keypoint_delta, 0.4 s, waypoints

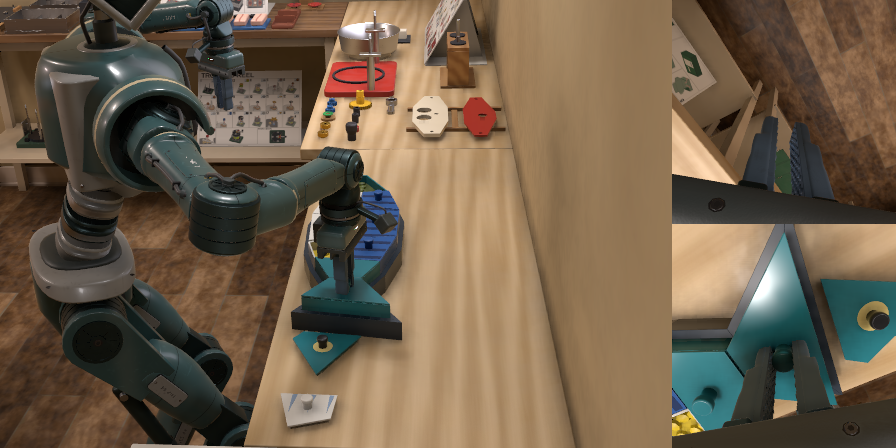R -19 770 1301, 0 100 0, -35 0 -94, 16. L -277 665 1929, 0 100 1, -69 0 72, 12. Base. Camera 847, -2 45 89, 100 4 0

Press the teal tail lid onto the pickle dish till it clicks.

R500508501495500484505500512 L500499501501500498501500498 B500500500
